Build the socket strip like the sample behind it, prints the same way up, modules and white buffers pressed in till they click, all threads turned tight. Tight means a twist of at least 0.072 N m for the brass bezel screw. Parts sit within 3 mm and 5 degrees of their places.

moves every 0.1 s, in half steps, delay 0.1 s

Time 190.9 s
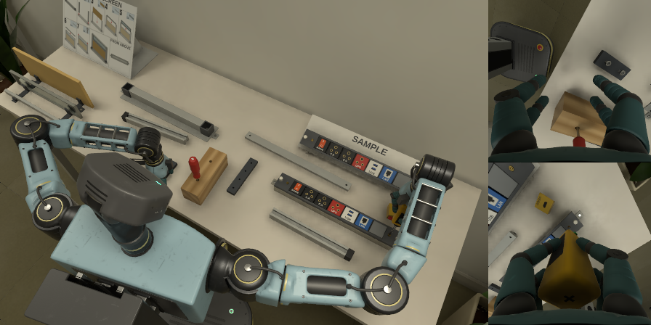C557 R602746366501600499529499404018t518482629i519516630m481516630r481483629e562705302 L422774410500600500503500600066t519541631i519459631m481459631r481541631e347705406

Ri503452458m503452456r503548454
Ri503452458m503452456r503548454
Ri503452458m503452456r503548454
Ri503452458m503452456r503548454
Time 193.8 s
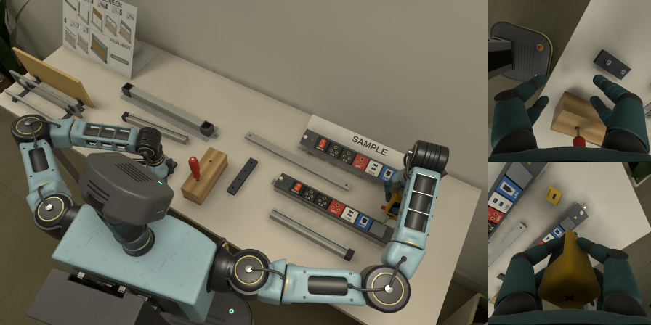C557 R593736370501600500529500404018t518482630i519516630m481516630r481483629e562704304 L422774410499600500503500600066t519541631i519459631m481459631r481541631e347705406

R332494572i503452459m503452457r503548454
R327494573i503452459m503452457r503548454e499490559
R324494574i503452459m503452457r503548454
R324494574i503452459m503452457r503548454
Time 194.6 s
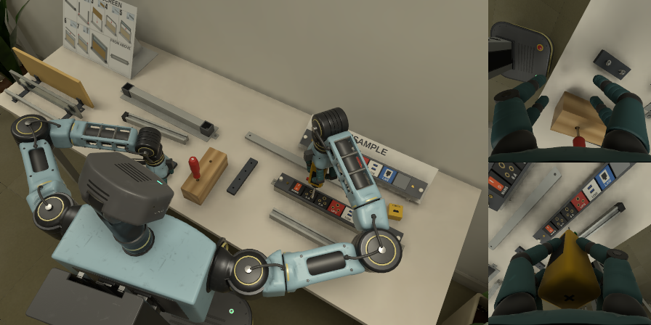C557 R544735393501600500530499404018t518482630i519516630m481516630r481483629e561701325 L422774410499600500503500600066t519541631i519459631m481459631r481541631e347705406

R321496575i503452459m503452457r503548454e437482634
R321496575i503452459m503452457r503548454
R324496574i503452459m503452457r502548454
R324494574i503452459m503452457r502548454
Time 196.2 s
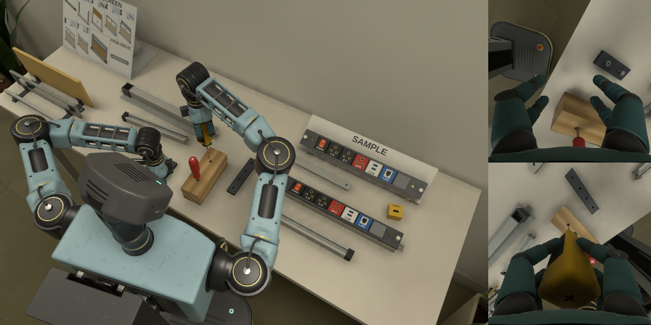C557 R459734431501600499530499404018t518482630i519516630m481516630r481483629e510694377 L422774410500600500503500600066t519541631i519459631m481459631r481541631e347705406

Ri503452459m503452457r502548454
Ri503452459m503452456r502548454
R502498497i503452459m503452456r502548454
R505498496i503452459m503452456r502548454
Ri503452459m503452457r502548454
Ri503452459m503452457r502548454
Ri503452459m503452456r502548454
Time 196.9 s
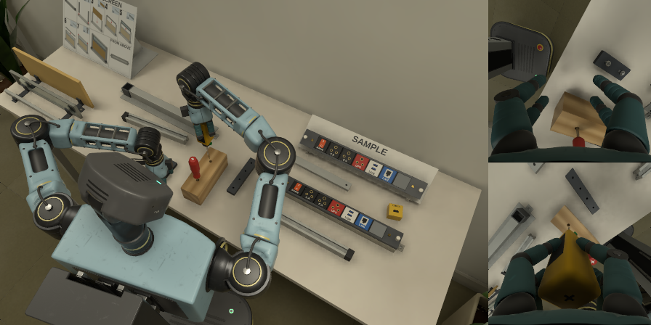C557 R459734432500600500530500404018t518482630i519516630m481516630r481483629e510694377 L422774410500600500503500600066t519541631i519459631m481459631r481541631e347705406

Ri503452459m503452456r502548454
Ri503452459m503452456r502548454
Ri503452459m503452456r502548454
R503502499i503452459m503452456r502548454
R503512502500502500500i503452459m503452456r502548454
R503520504i503452459m503452456r502548454
R503522502i503452459m503452456r502548454
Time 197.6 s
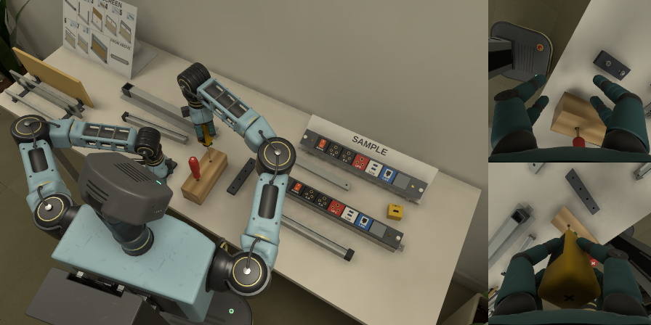C557 R460735432500600500529500404018t518482630i519516630m481516630r481483629e510695377 L422774410500600500503500600066t519541631i519459631m481459631r481541631e347705406

R503522499i503452459m503452456r502548454
R502524497i503452459m503452456r502548454
R502532497500500500500i503452459m503452456r502548453
R501546498i503452459m503452456r502548453
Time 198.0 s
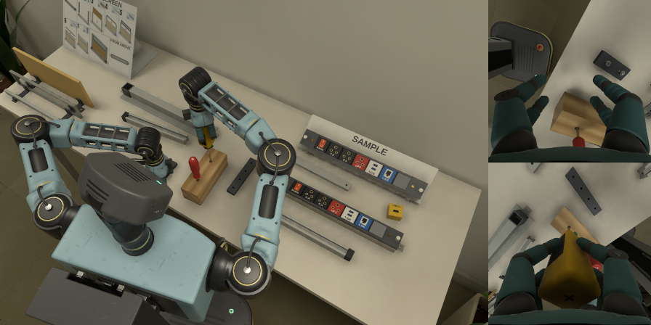C557 R460739432500600499529499404018t518482630i519516630m481516630r481483629e511697377 L422774410500600500503500600066t519541631i519459631m481459631r481541631e347705406

R501558498i503452459m503452456r502548453
R500564496i503452459m503452456r502548454
R500558496i503452459m503452456r502548453
R502546497500500500500i503452459m503452456r502548453
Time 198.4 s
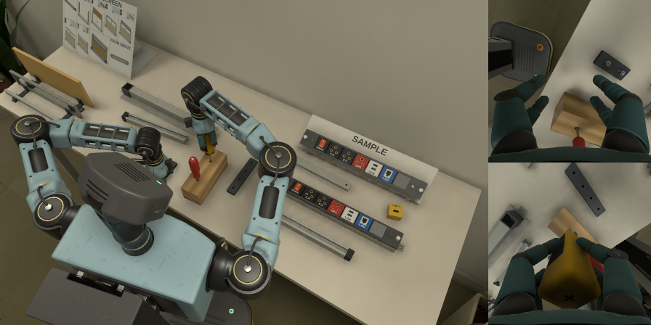C557 R460749432501600499529499404018t518482630i519516630m481516630r481483629e512701377 L422774410500600500503500600066t519541631i519459631m481459631r481541631e347705406

R502530497i503452459m503452456r502548453
R502516497i503452459m503452456r502548453
Ri503452459m503452456r502548453
Ri503452459m503452456r502548453
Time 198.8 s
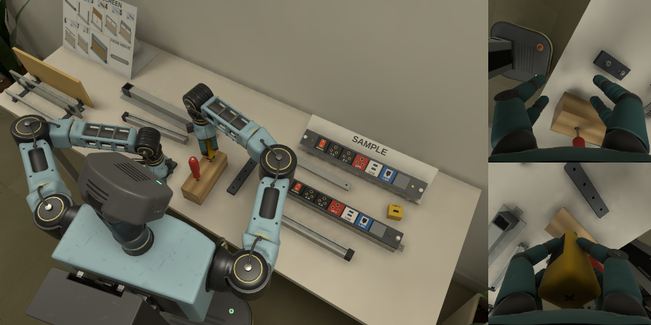C557 R460755432501600499529499404018t518482630i519517630m481516630r481483629e512704377 L422774410500600500503500600066t519541631i519459631m481459631r481541631e347705406

Ri503452459m503452456r502548453
Ri503452459m503452456r502548453
R499498497t499527487i502458470m502457468r502543466
Rt500511496i502481492m501481491r501520491
R499496497t500499500i500501500m500501500r500499500
R499490497t500497500i500503500m500503500r500497500
R501480498t499495500i500504500m500504500r500496500
R501456498t499491501i500510500m500510501r500492501
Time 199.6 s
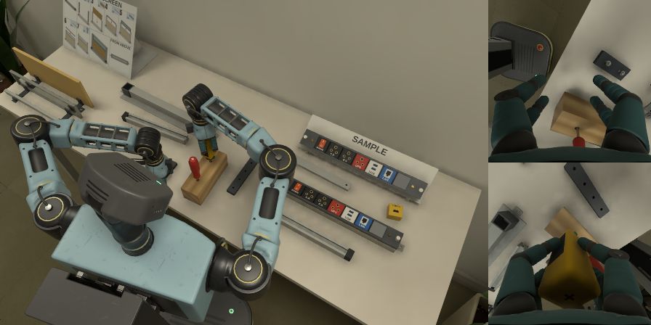C557 R459755432501600499529499404023t519480630i519519631m481519630r481480630e512704377 L422774410500600500503500600066t519541631i519459631m481459631r481541631e347705406

R502432497t499490501i500511500m500511501r500490501
R500412496t500494501i500508500m500508501r500493501
R500404496t500499500i500503500m500504500r500497500
R495410488m500501500
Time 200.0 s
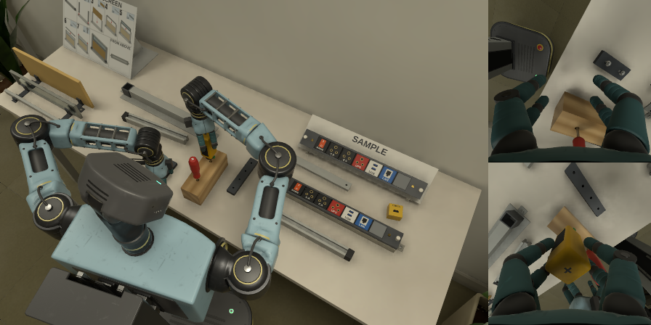C557 R459746432500600499529499404043t518470631i519529631m481528631r481471631e511700377 L422774410500600500503500600066t519541631i519459631m481459631r481541631e347705406

R490422476
R475442454
R463460434e505474496
R457474426e509468491
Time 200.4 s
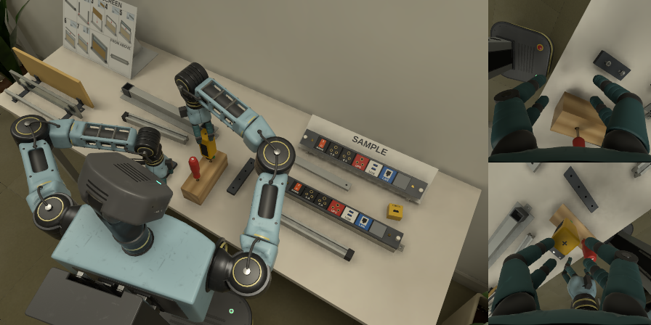C557 R458733430500600499529499404042t518471631i519529631m481529631r481471631e510693377 L422774410500600500503500600066t519541631i519459631m481459631r481541631e347705406

R460486428e506472494
R472492448
R485498469
hold
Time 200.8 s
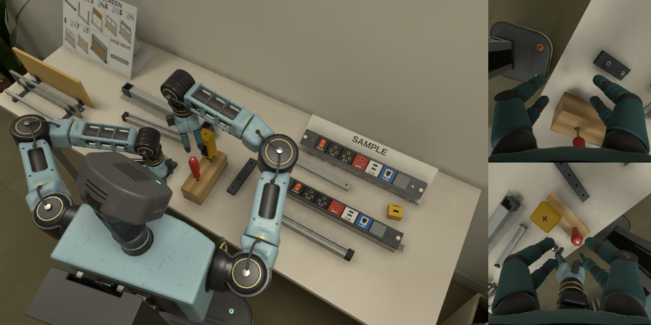C557 R451729420501600500529499404042t518471631i519529631m481529631r481471631e512689375 L422774410500600500503500600066t519541631i519459631m481459631r481541631e347705406

hold
hold
hold
hold
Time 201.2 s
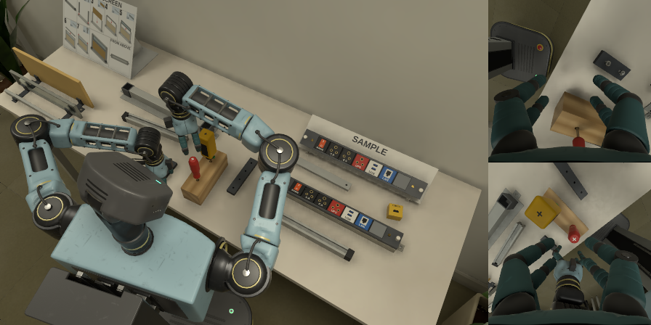C557 R450729418501600499529499404042t518471631i519529631m481529631r481471631e512689375 L422774410500600500503500600066t519541631i519459631m481459631r481541631e347705406

hold
hold
hold
hold
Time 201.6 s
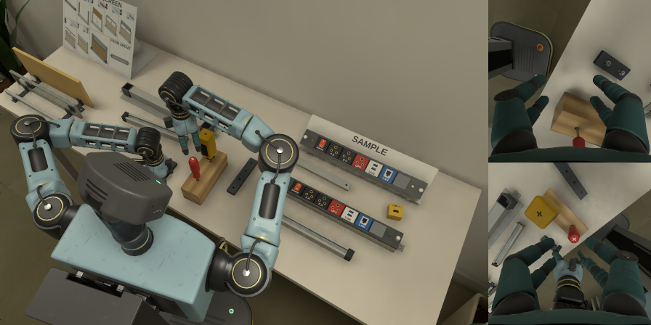C557 R450729417501600499529499404042t518471631i519529631m481529631r481471631e512689375 L422774410500600500503500600066t519541631i519459631m481459631r481541631e347705406

hold
hold
hold
hold
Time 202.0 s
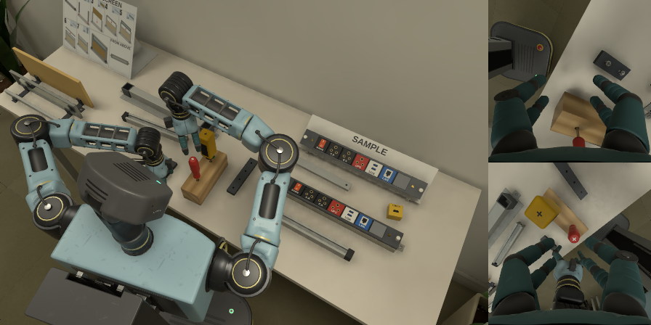C557 R450729417501600499529499404042t518471631i519529631m481529631r481471631e512689375 L422774410500600500503500600066t519541631i519459631m481459631r481541631e347705406

done
